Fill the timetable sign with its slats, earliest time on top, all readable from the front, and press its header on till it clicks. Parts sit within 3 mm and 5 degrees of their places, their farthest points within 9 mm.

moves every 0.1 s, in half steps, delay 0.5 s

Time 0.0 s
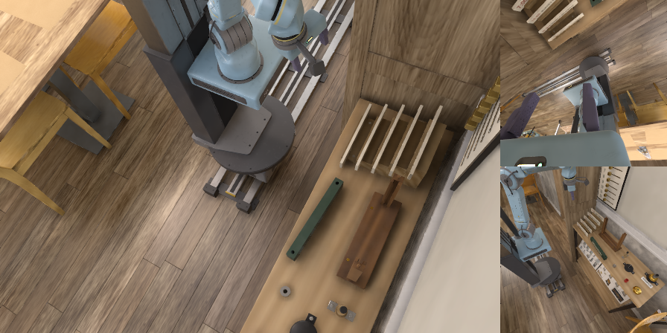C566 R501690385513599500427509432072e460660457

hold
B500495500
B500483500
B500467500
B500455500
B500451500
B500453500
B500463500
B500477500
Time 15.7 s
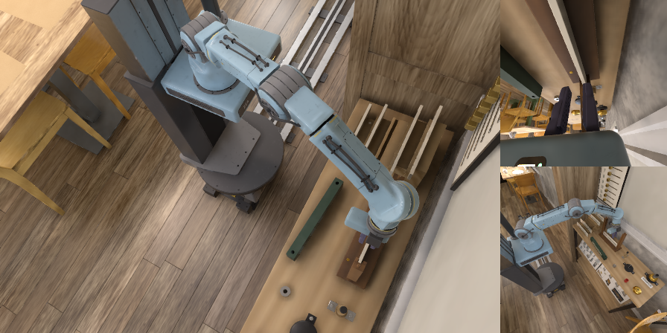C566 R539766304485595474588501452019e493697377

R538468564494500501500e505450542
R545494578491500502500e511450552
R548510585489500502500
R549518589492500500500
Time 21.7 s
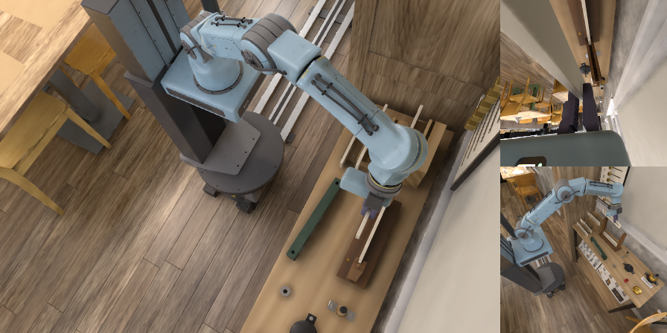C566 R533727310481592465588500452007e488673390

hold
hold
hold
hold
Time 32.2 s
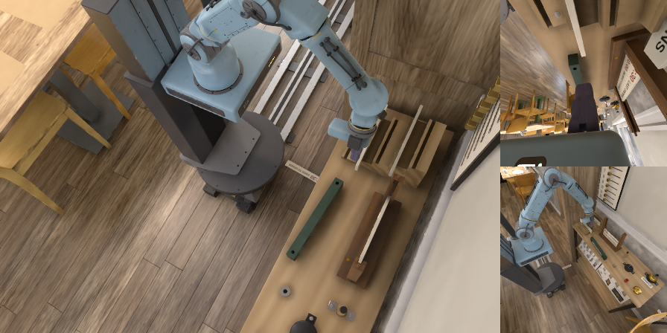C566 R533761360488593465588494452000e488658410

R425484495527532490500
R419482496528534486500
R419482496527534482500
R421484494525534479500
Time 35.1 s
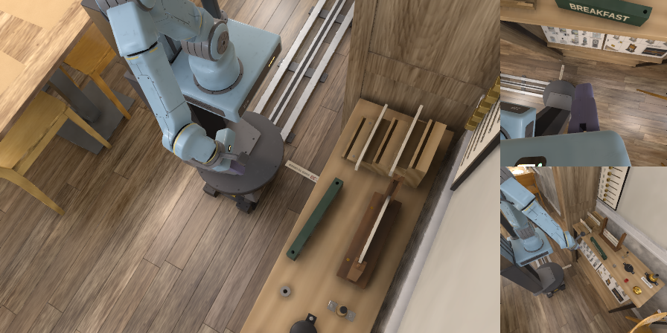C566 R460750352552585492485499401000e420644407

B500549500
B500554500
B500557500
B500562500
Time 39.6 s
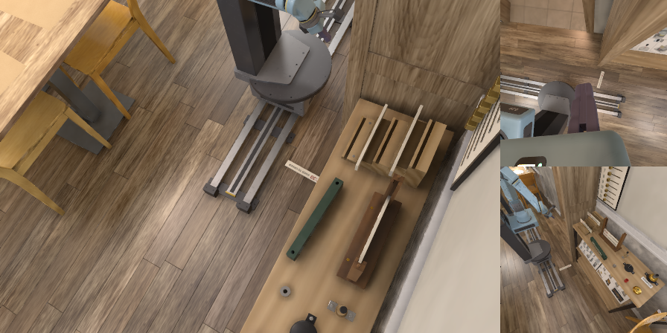C566 R524774470552585492485499401000e483665524

R500542500e500542500
R500542500e500542500
R500542500e500542500
R500540500e500540500
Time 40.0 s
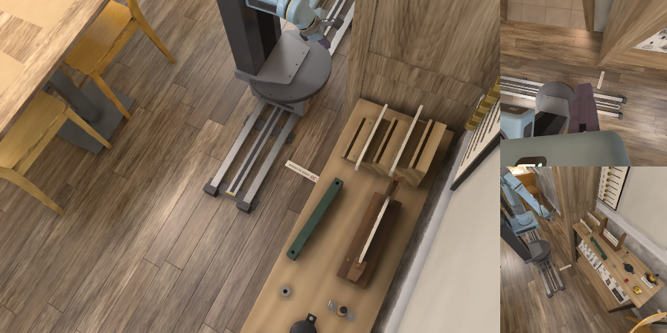C566 R524783470552585492485499401000e483674524

R500540500e500538500
R500540500e500540500
R500540500e501540502
R500540500e500540500
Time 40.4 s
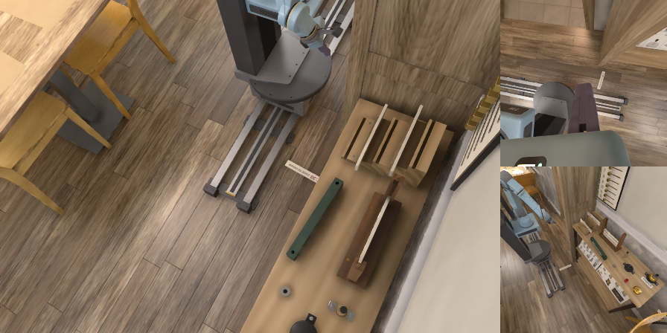C566 R524792470551585492485499401000e483684524

R500540500e498540500
R500540500e500540500
R500538500e501540502
R500542500e500540500
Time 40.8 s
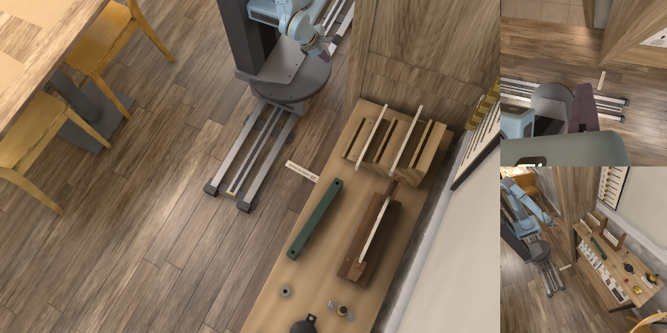C566 R524801470552585492485499401000e483693524

R500542500e500540500
R500538500e501538502
R500538500e500540502
R500542500e500542500
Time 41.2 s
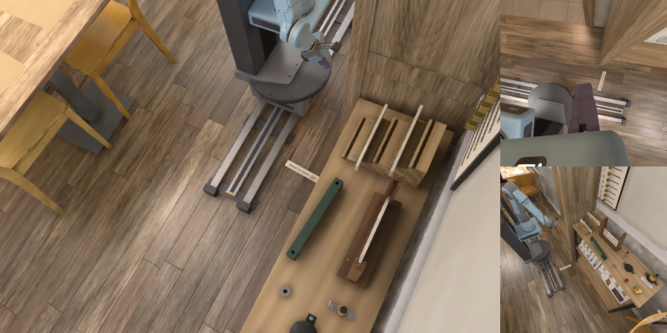C566 R524810470552585492485499401000e483701524

R500542500e500542500
R500540500e500540500
R500540500e500540500
R500542500e500540500
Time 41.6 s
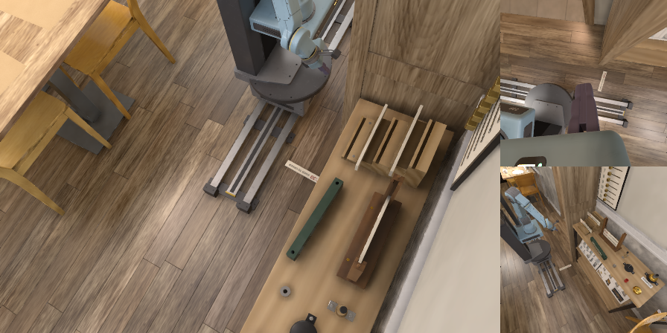C566 R524818470551585492485499401000e483710524

R500542502e500542500
R500540500e500542502
R500540500e500542502
R500542500e500542500
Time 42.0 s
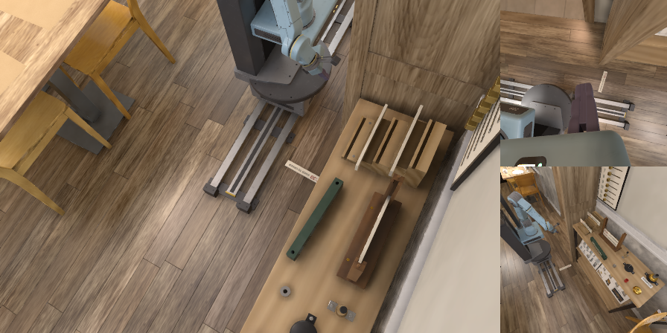C566 R524828470551585492485499401000e483719524

R500542500e500542498
R500540500e502540500
R500534500e503538505
R500528500e504536509
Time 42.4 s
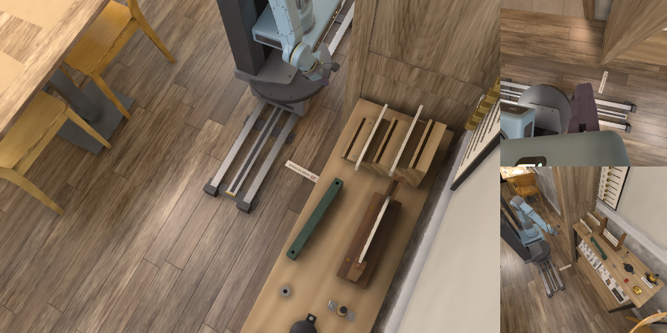C566 R524837470551585492486499401000e483728524

R500522500e503526507
R500516500e500516502
R500510500e499508498
hold
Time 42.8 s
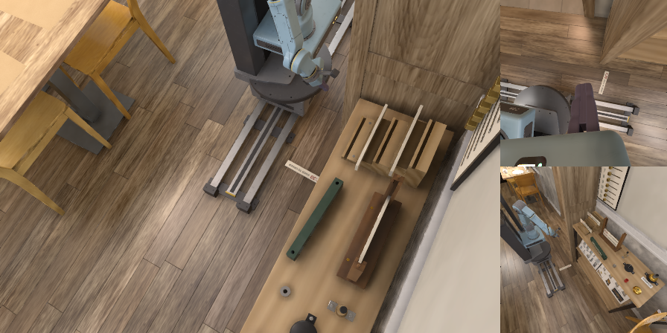C566 R524846470552585492485499401000e483737524

hold
R496518499500490500500
R492536500498480501500
R488554499496470501500
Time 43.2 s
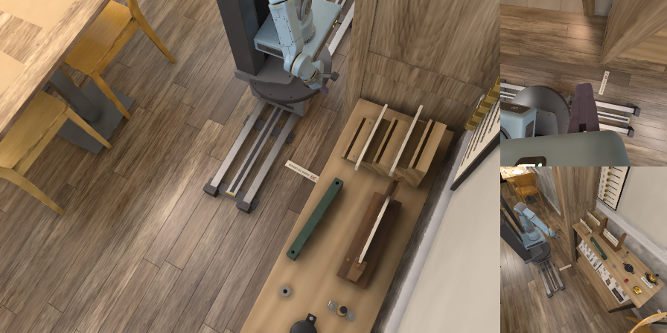C566 R524850470551585492485499401000e484743525

R485566501496462501500
R482578500495458503500
R482580500495454503500
R480584499495452503500
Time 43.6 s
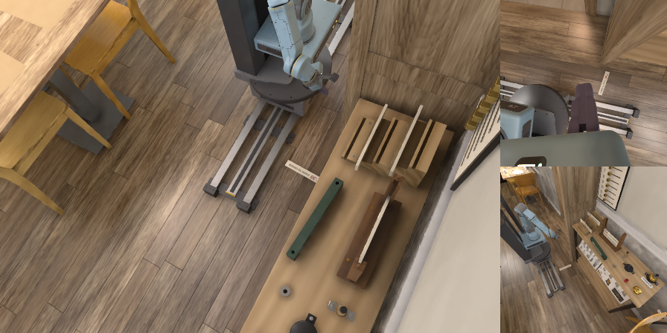C566 R523852470552585494491499400000e483745524

R478586499495452503510
R480586499493452503509e485568439
R480584499495454503517e491568442
R477582501495454505500e500566447
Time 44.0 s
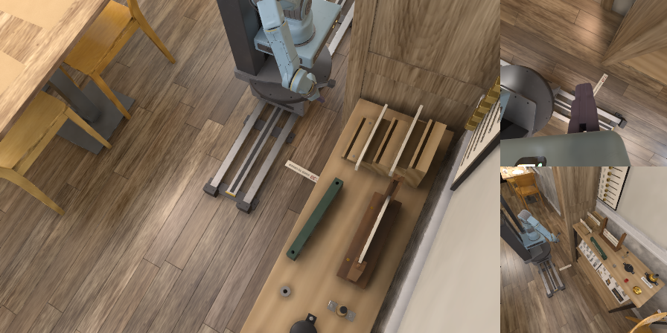C566 R520867470551586506520495402000e477754511

R478586499495452505516
R480584499493452503500
R478584499493452503510
R478584499495452503500
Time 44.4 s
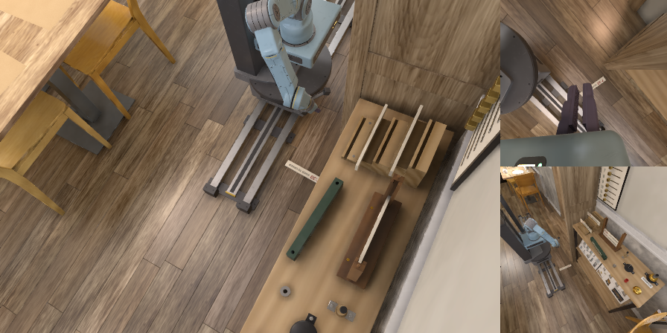C566 R516886470544587520554492416008e473768496

R478584497495454503510
R478584497495454503500
R478584497493454504510
R478586497493452504500
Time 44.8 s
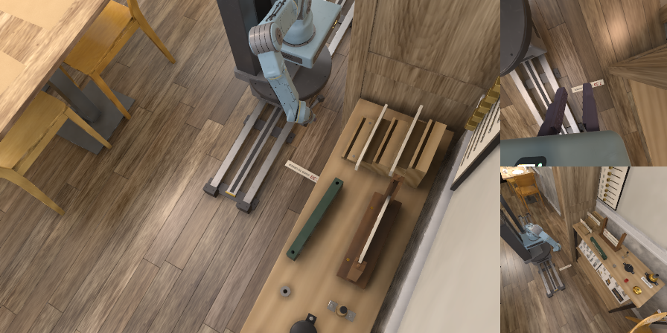C566 R511905470533589531581490442027e473783485

R478584497495452503500
R476584497495452503500
R477584495493454503500
R479582495493454503500
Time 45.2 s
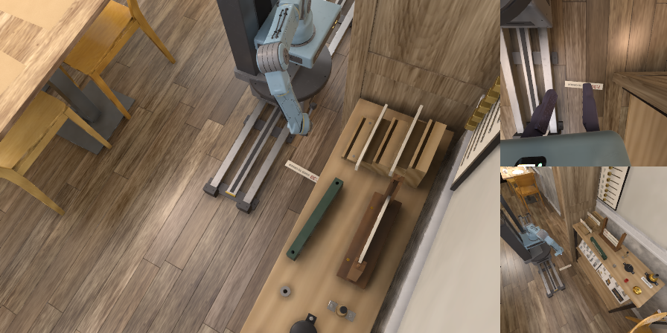C566 R506924470519591537596490475044e478799476

R479584495493452503500e531570489
R479584495493452504500e533576491
R479584495493454504500
R479586495493454503500
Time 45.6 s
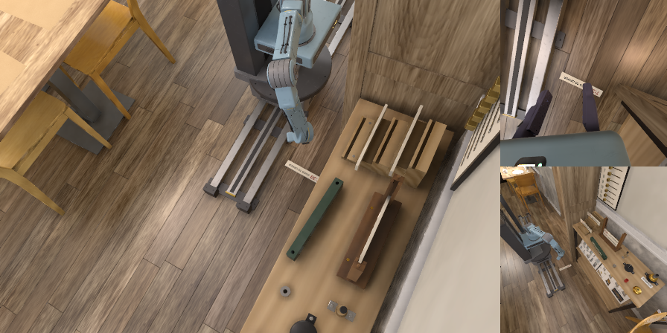C566 R501942469503593538599492512050e485815470

R479582493493454503500
R479578493495456503500
R483570494495460503500
R485556494495468503500
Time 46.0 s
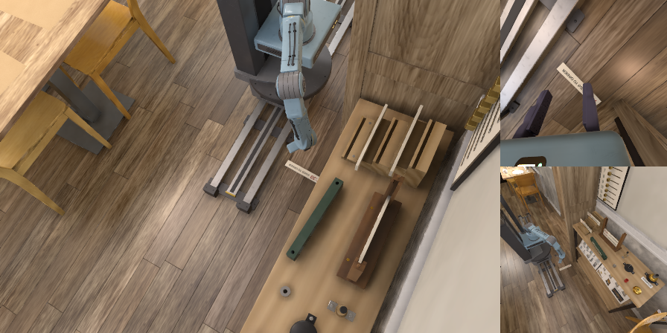C566 R496961468488594532588495547050e491831468

R491542496496476501500
R494522499
R498506500498496500500
R500498498
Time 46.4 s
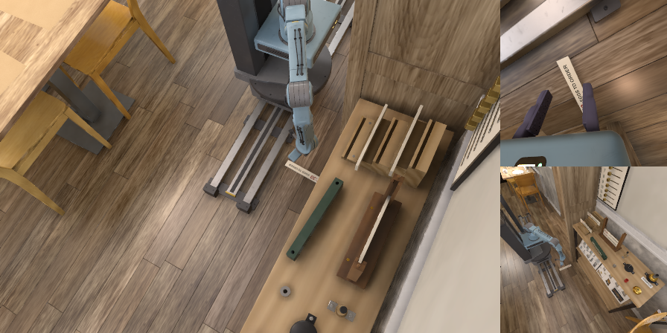C566 R491979467478595523567498574050e499847468

hold
hold
R500500500
hold
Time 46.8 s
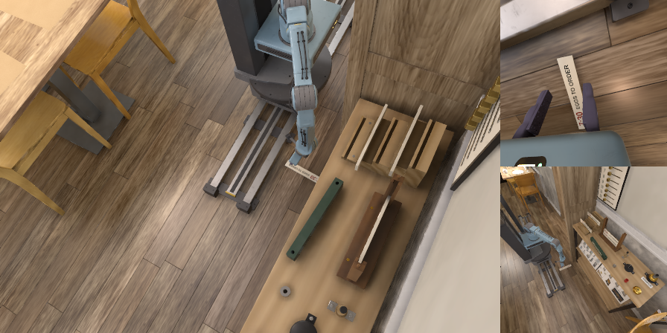C566 R489986466474595517556500583050e503856470

hold
hold
hold
R499500498
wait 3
R496512499
R493526496
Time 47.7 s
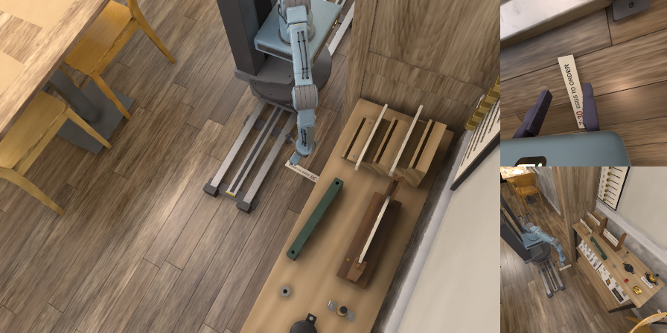C566 R489986466474595517555501583050e504856470

R489542493
R486554491
R487556493
R491550494500500502500
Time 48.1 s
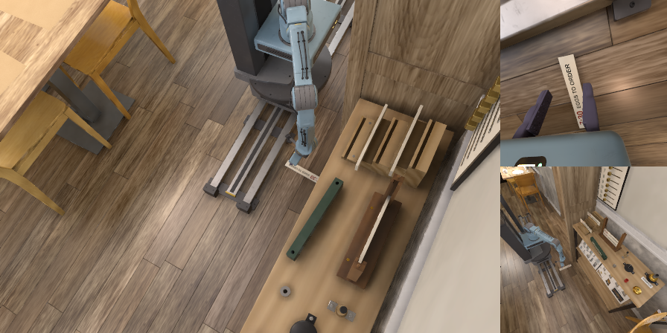C566 R489986466474595516555501583050e503856470

R497540497
R498526500
R498514500
hold
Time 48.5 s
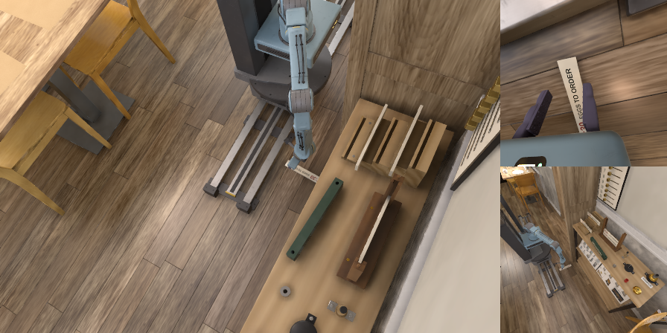C566 R486996464474595517555500583050e500866472

hold
hold
R500502500
R500506500
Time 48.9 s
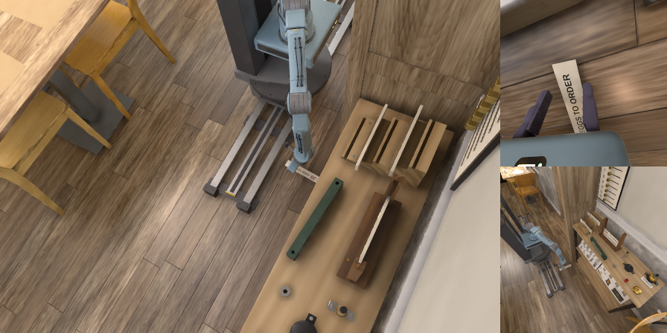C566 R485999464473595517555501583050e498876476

R502510500
R502510499
R500510498
R498508500
R500506502
R500506500
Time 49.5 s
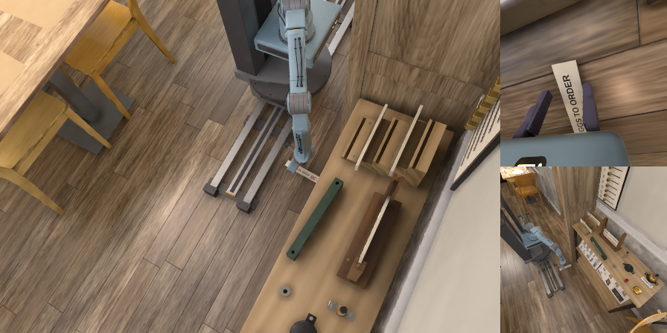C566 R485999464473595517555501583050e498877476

R500500500
hold
hold
hold
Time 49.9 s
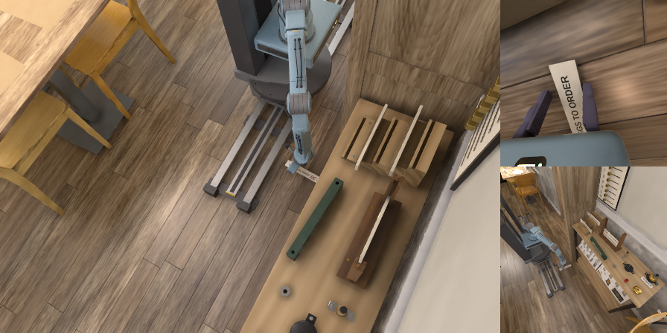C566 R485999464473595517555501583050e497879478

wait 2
R499500498
R499500496500500500460
R499500498500500500460
R500500500500500500460
R500500500500500500463
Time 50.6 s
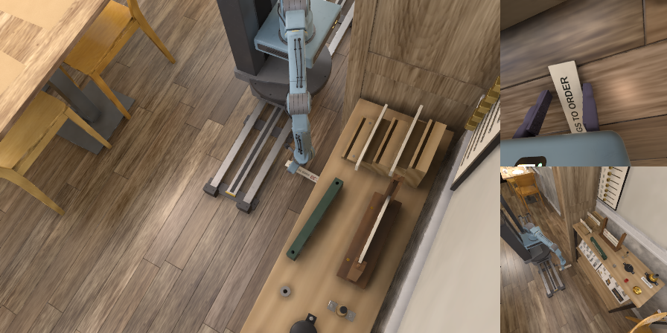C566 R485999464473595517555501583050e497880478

hold
hold
hold
hold
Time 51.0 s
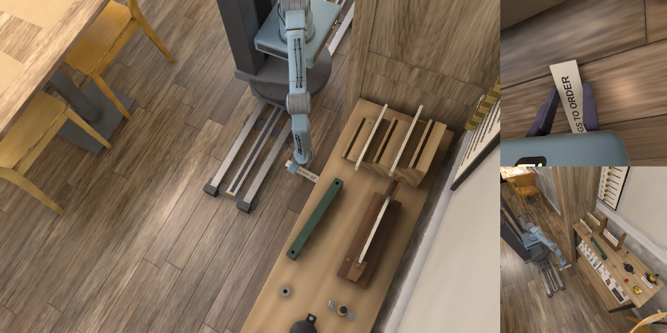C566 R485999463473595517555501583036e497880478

R500482500
R500460500
R500440500
R499428498500500498500
R499422485494494490500
R499426471488488481500
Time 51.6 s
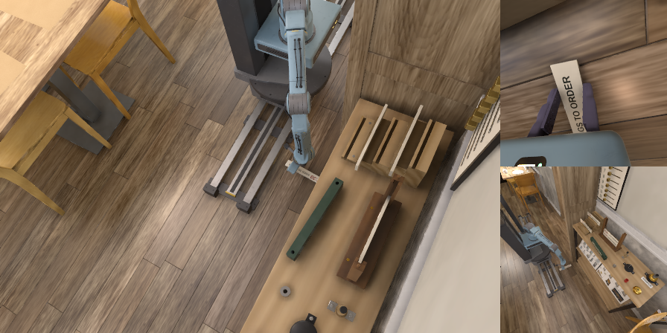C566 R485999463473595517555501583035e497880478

R498428465485484476500
R497428460481482475500
R499428459479482475500
R499426459479482477500
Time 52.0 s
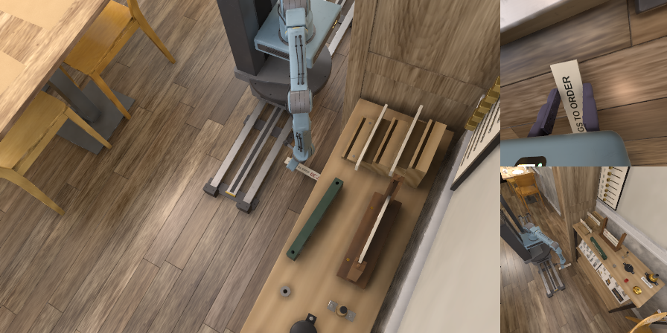C566 R485995463474595516555501583035e499866472

R501424461476482478500
R502424464476484478500
R502426464476484480500
R504424464474482482500
